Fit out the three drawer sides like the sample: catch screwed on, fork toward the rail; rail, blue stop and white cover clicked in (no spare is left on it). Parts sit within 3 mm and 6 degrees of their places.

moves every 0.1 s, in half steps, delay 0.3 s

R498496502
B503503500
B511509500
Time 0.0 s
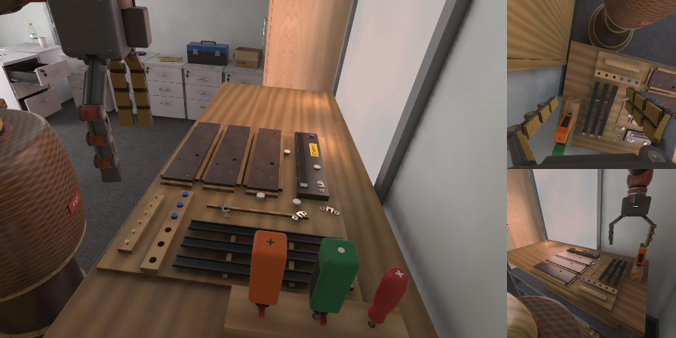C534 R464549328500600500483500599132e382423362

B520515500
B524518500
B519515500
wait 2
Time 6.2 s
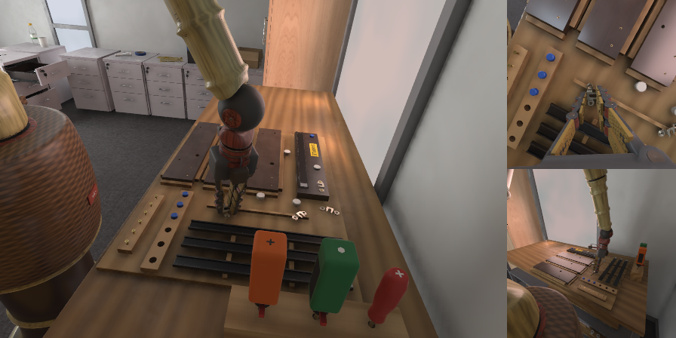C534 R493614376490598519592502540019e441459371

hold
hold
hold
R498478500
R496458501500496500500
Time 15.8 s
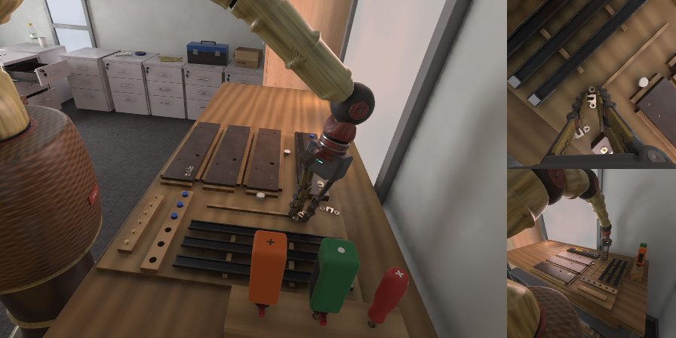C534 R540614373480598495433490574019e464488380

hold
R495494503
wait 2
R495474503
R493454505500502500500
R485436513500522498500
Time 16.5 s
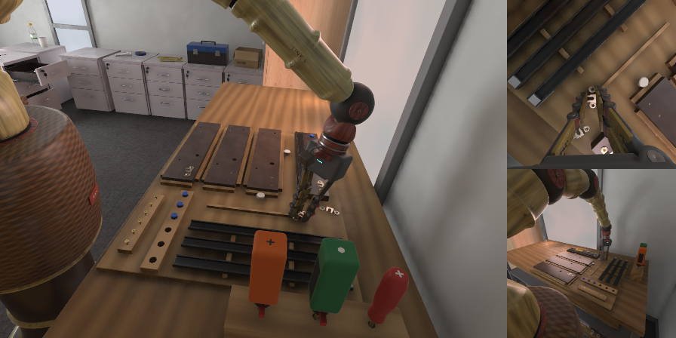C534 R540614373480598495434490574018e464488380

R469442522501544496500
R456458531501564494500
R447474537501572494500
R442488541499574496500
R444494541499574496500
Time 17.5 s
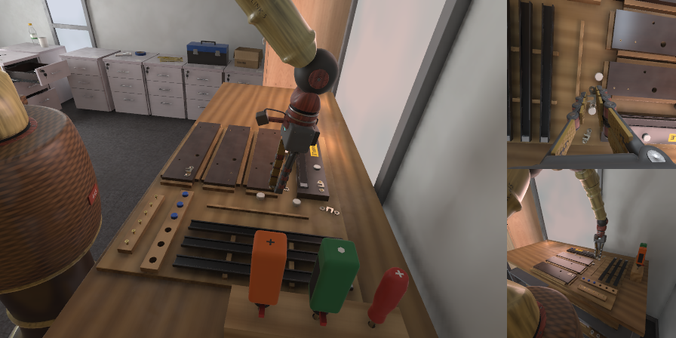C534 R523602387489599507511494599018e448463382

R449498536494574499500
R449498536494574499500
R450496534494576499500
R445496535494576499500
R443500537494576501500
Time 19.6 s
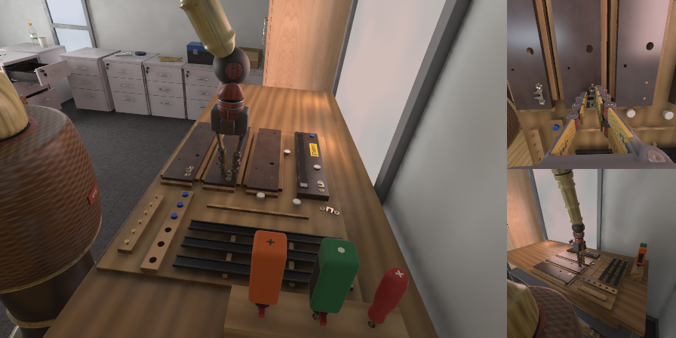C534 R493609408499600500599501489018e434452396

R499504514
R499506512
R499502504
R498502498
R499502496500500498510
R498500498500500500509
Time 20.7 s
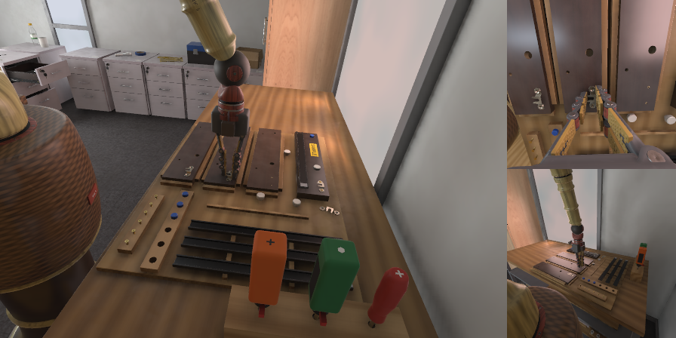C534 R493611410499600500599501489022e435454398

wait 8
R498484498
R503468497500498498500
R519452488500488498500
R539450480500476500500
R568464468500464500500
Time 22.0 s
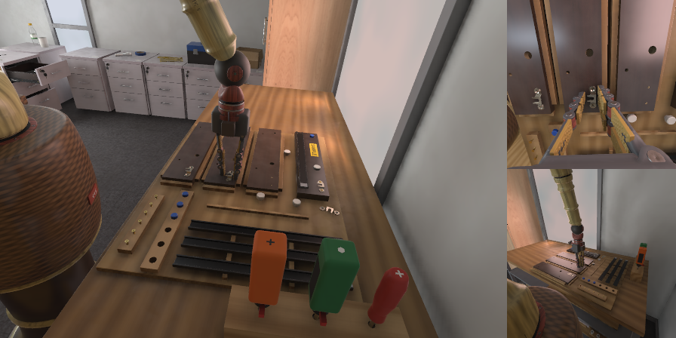C534 R493609410499600500599501489027e434452398

R593480461500454500500
R602494453500448500500
R604496453500446500500
R601498452498444500500
R598496454498442498500
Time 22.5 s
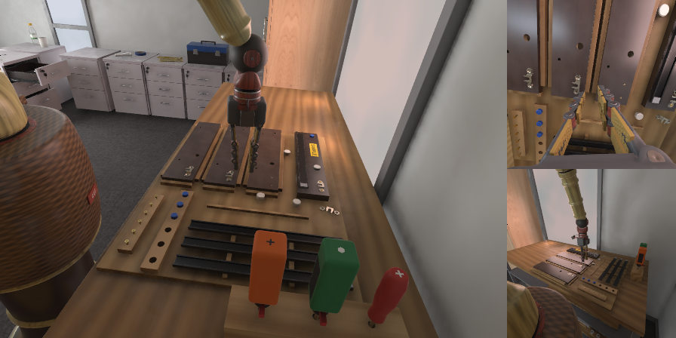C534 R508601404500600500599500517027e439455393

R600494454500440498500
R600496454500440498500
R602498455500442498500
R600502456500446498500
R595508457500452498500
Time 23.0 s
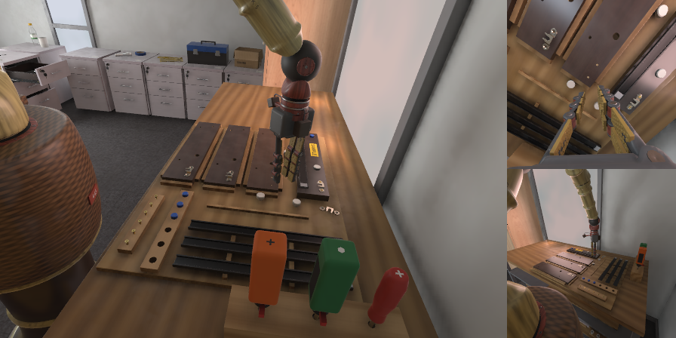C534 R534601392499600500579501562027e453468387

R584518463498458498500
R557530474498468498500
R529536488501478496500
R505524497
R498506500498496498500
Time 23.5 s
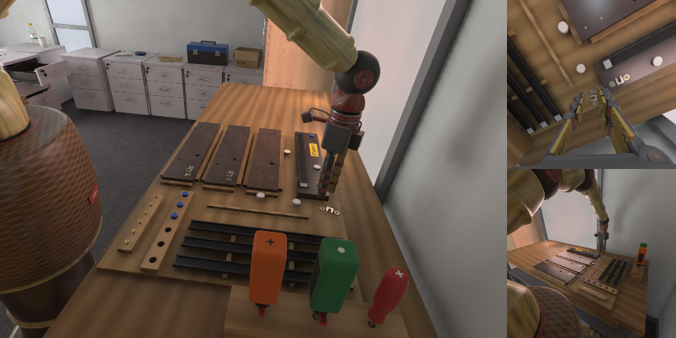C534 R558604382499600500546501589027e465487382

hold
hold
hold
hold
hold
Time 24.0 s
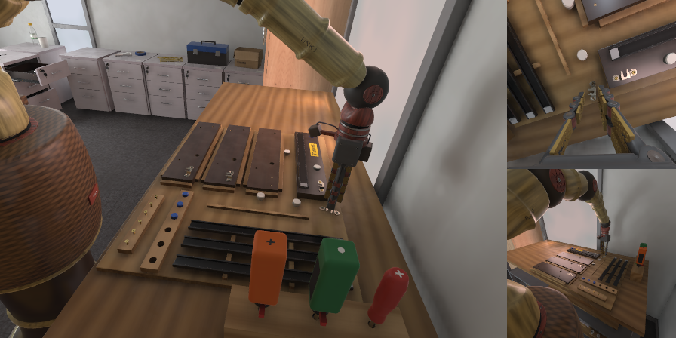C534 R560609381500600499540501592027e466490382

R496496501
R495494503
hold
hold
hold
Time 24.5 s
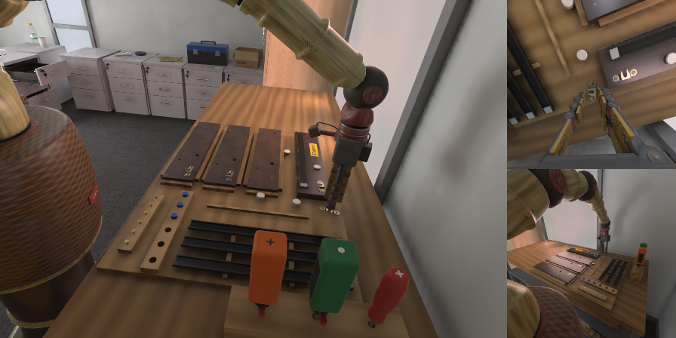C534 R560609381500600499540501592027e466490382

R498504500
R498512498
R498524498
R498530500
R496524501
R498512502
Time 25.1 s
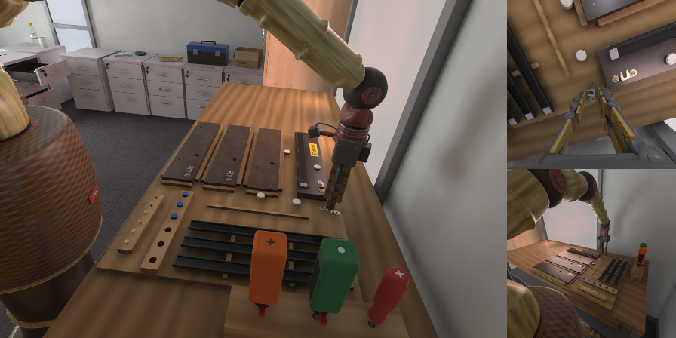C534 R560611381500600499540501592027e466492382

hold
R496498499
hold
R496498499500500500480
hold
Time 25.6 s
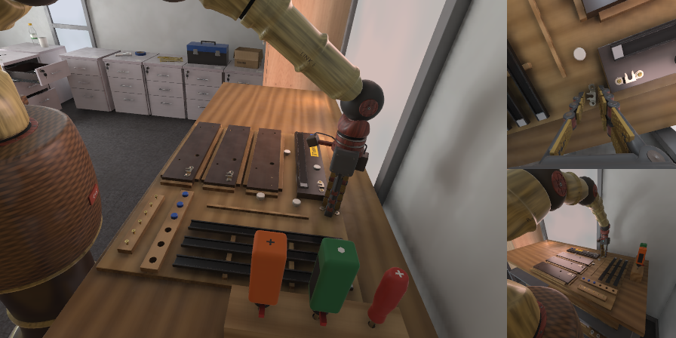C534 R560616381500600499540501592027e467494382

R498496500
hold
hold
hold
hold
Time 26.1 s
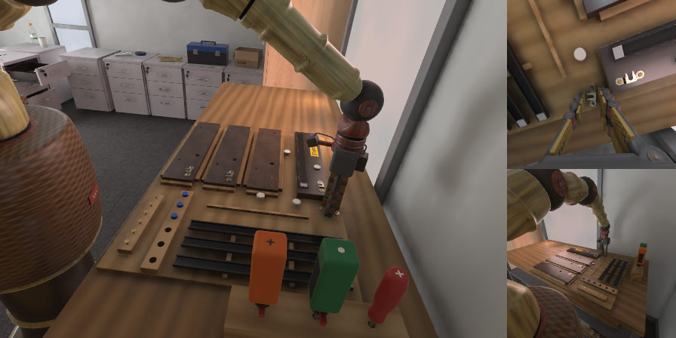C534 R560616381500600499540501592023e467494382

hold
hold
hold
hold
hold
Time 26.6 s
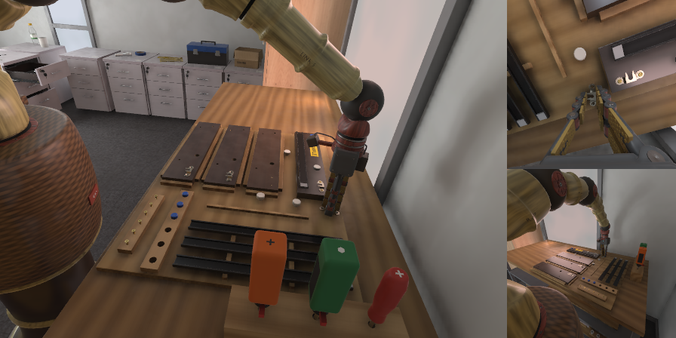C534 R560616381500600499540501592019e467494382

R496478501
R493458503500502498500
R484436509500514498500
R465436519502530500500
R442452532502552500500
R423472543500568502500
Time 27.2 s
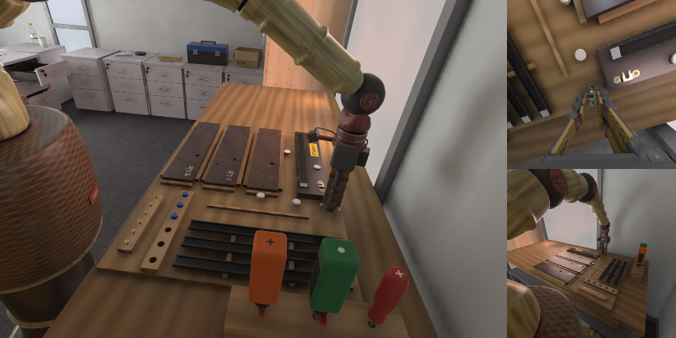C534 R559609382501600500543500590018e465488382

R416488549500576502500
R418494548500578502500
R420498546502578502500
R421498542502578502500
R421502544502576500500
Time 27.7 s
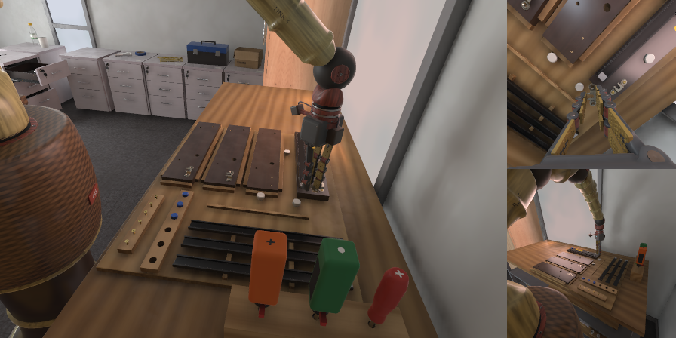C534 R542603392501600500584500554018e455471387

R421510542500570500500
R440524532500554500500
R465530519502536500500
R487522505502518502500
R496508499
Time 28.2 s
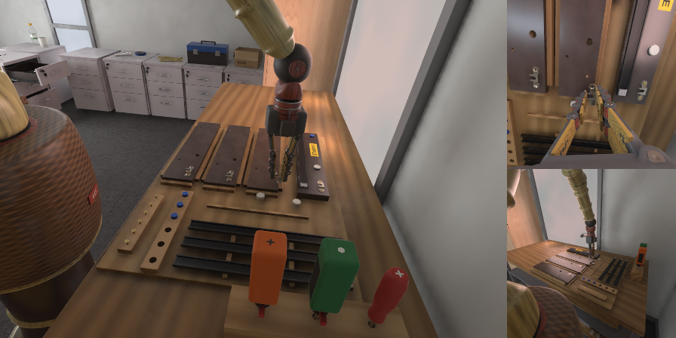C534 R523605402501600500600499497018e447463393

hold
hold
hold
hold
hold
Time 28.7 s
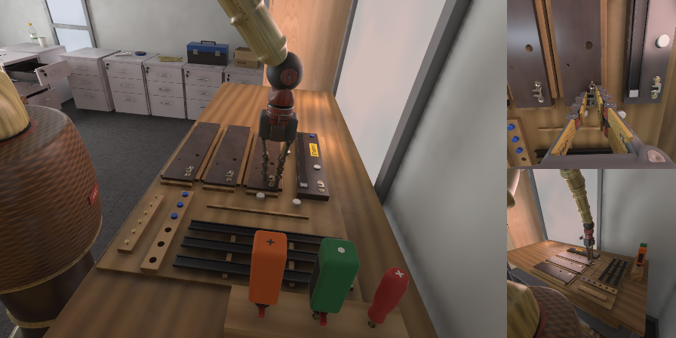C534 R522609403500600500599500489018e448464394

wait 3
R498496498
hold
hold
R501500506
R501504515
R499504512
R499504504
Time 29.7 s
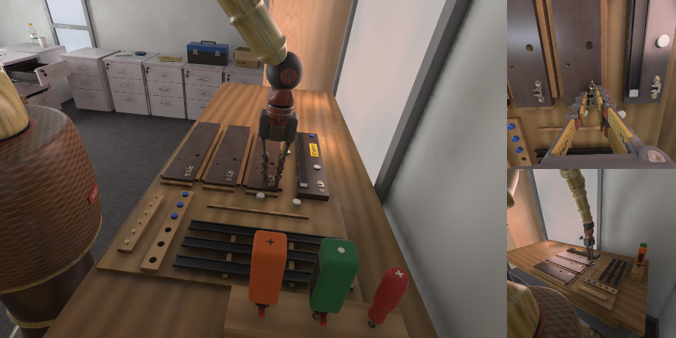C534 R522609403500600500599500489018e448465394

hold
R498502498500500498510
R498500498500500498509
hold
hold
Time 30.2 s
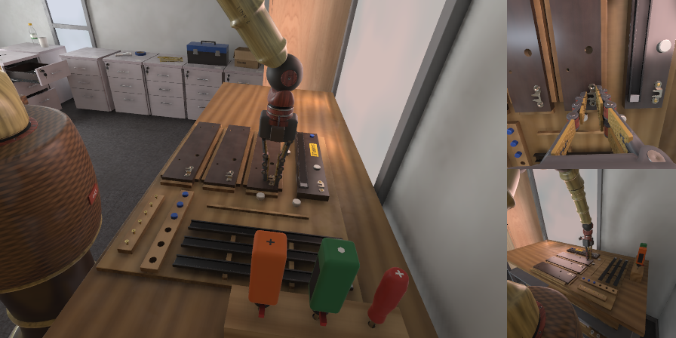C534 R523610406500600500599500489018e448466395

hold
hold
Re516506501
hold
hold
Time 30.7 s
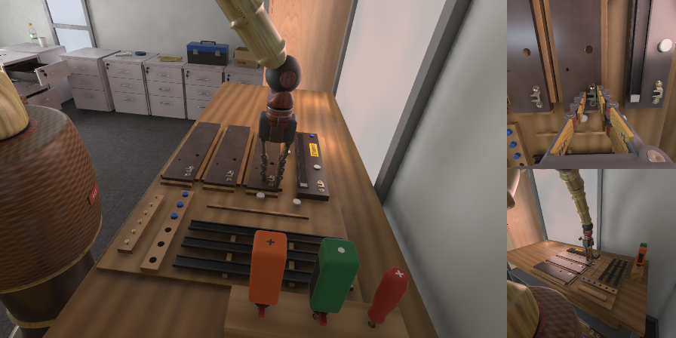C534 R523611406500600500599500489028e448466395

hold
hold
R498482500
R498466498500502500533
R498440489500506500500
R495422476500514500500
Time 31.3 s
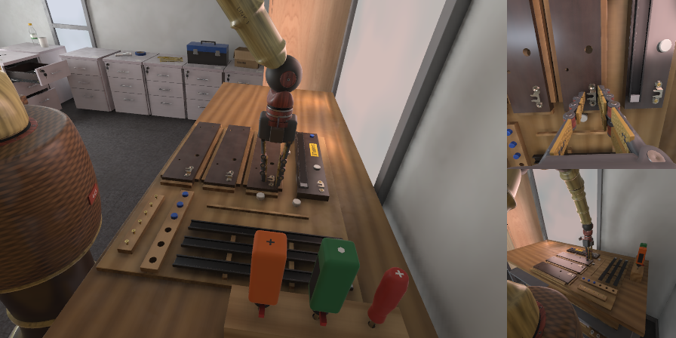C534 R523611405500600500599500489028e449465395

R494412454500528500500
R491414430500542500500
R491422412502552502500
R490428404502558502500
R491434402500562502500
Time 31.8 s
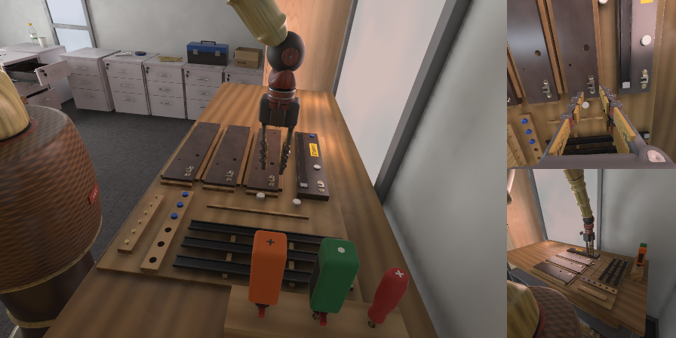C534 R522595400501600500597499476042e441454390

R489438399498564502500
R489438399498566502500
R489438399500566500500
R489436401500566500500
R487438399498564502500
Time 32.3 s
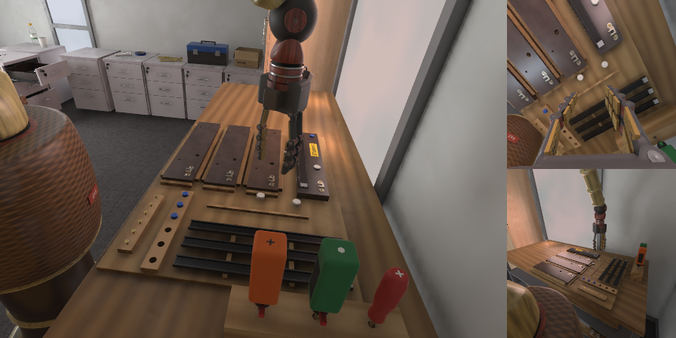C534 R520578376500600501572500431061e433446378

R487440399498562502500
R488446397498560502500
R488456395498558500500
R487466391498552500500
R486480388500540500500
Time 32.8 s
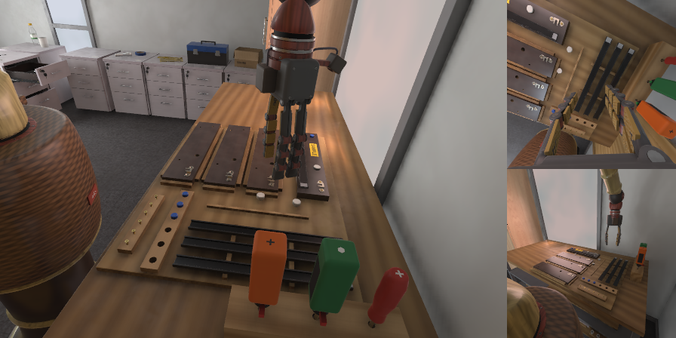C534 R517563351500600501524501403061e427441368

R486494386500526502500
R485504390498512502500
R487506399
R487504419
R488502442
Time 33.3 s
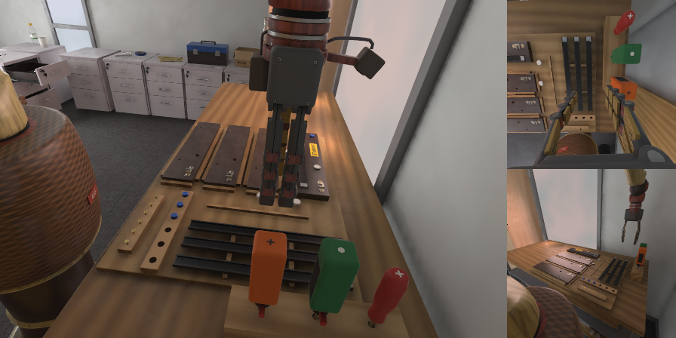C534 R514559323500600501489501401061e426443355

R492498470
hold
hold
R499498504
hold
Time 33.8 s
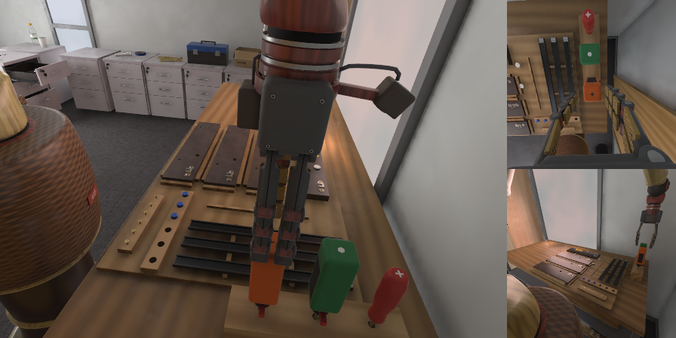C534 R512560306500600501488501401061e427445349

hold
hold
hold
hold
R497494505
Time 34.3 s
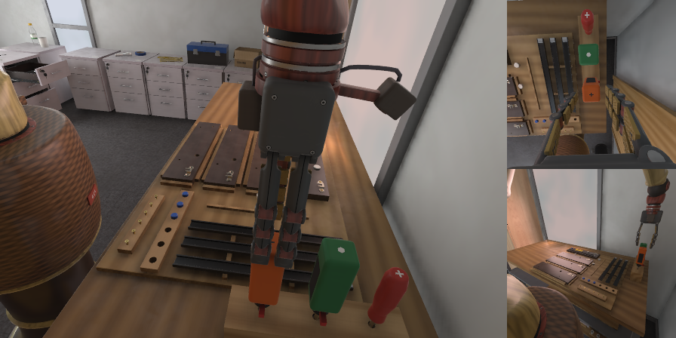C534 R512560306500600500488500401061e427445349

hold
R497496505
hold
hold
hold
R496516501
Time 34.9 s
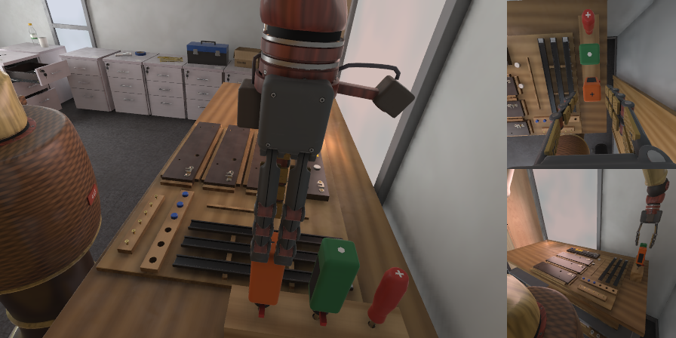C534 R512560307500600500488500401061e427445350

R496538499
R496560499
R498566500
R498570502
R495566503
R495556503
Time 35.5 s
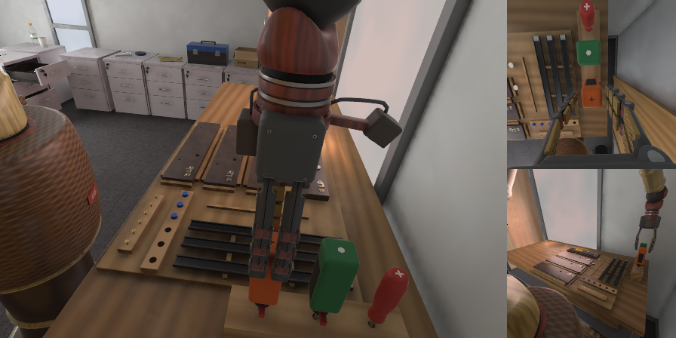C534 R512571307499600500488500401061e430449348

R497544503
R500522502
hold
hold
R496496501500500500460
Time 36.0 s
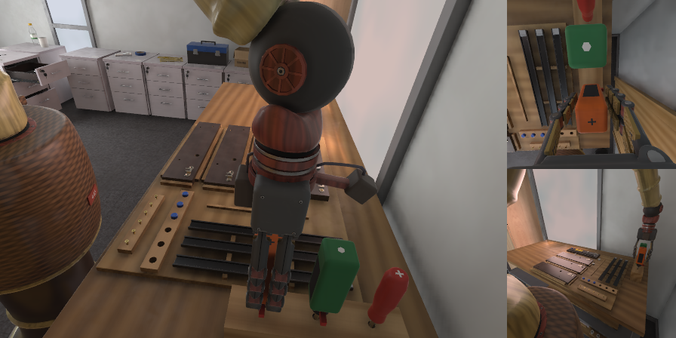C534 R512585307500600500488500401061e434455346

hold
hold
hold
hold
hold
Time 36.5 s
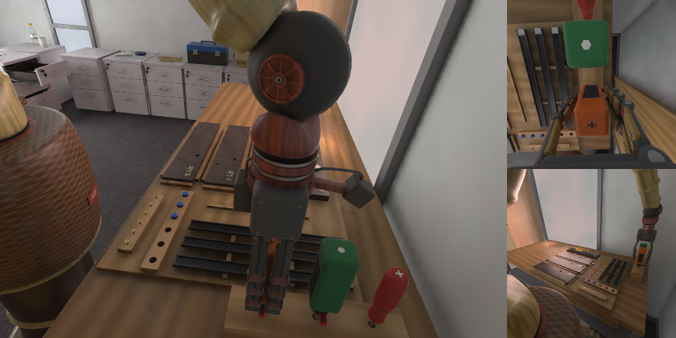C534 R512585307500600500488500401060e434455346

hold
hold
hold
hold
hold
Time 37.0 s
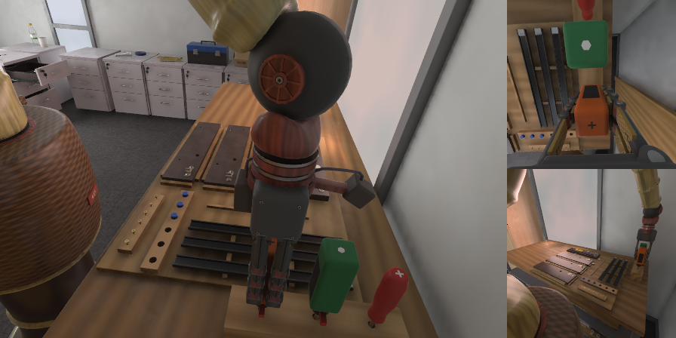C534 R512585307500600500488500401042e434455346

hold
R498480502
R498462502
R498436502
R498420502
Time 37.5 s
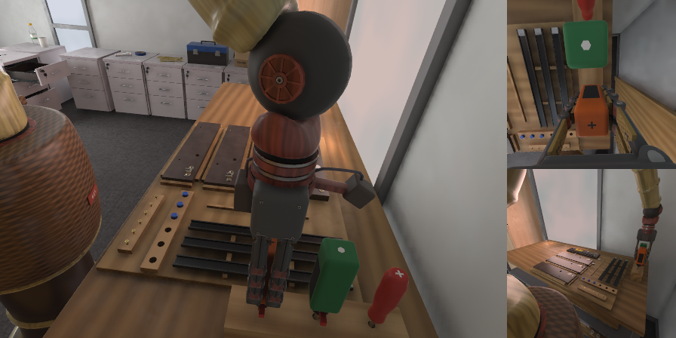C534 R512584307500600500488500401041e434455346

R498404502
R498402508
R501422533
R504446566500496500500
R497474598500482500500
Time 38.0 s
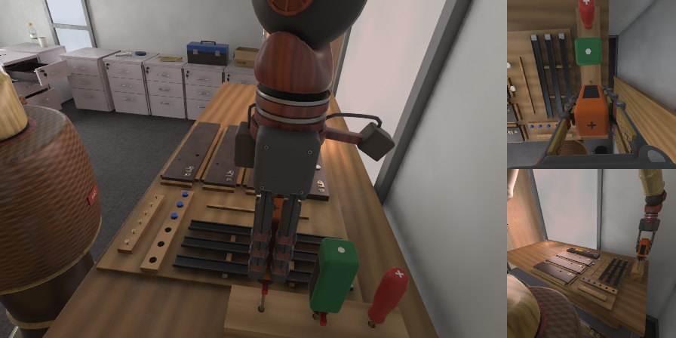C534 R512566307500600500488500401041e428447349

R486488612500468500500
R458500607500456500500
R432504594502450500500
R410508583502446500500
R403506577502444500500
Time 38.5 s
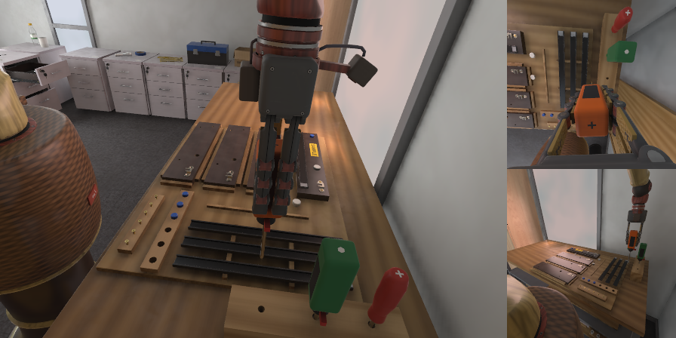C534 R510560329500600499507499400041e422439361

R403508577500440500500
R405508577500440502500
R407510578500438502500
R405508577502440502500
R405508577502440502500
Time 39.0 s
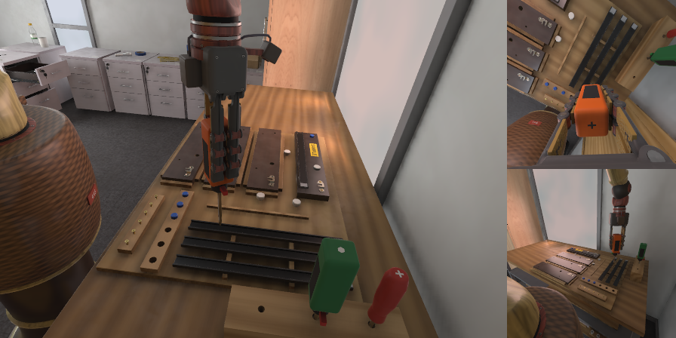C534 R488563349501600499554498416041e405430371

R403508577502440502500
R406508576502442502500
R406510576502446500500
R410516572502450500500
R418526564502456500500
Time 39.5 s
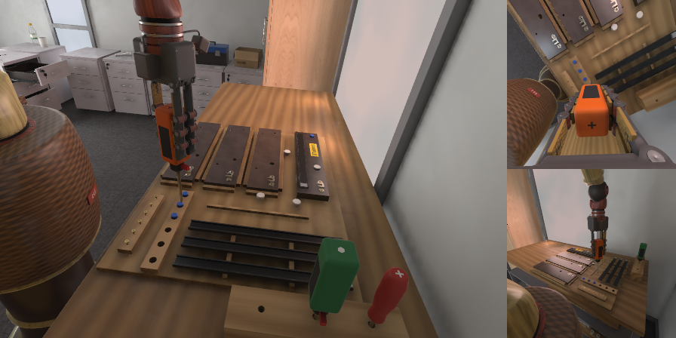C534 R464566368501600499589499454041e388424379

R443536545502466502500
R471540522502476502500
R490526506
R496508499500496500500
hold
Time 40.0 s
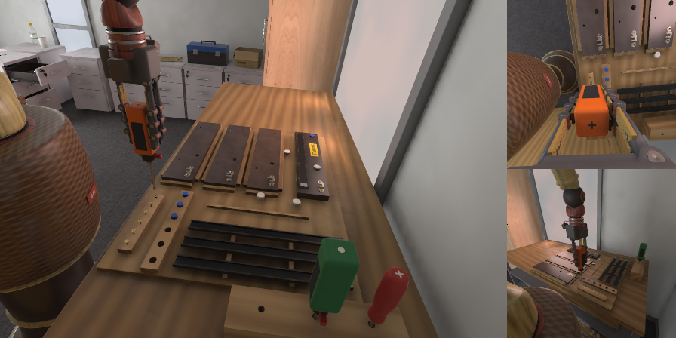C534 R448574382501600499599499487041e381424382

hold
hold
hold
hold
hold
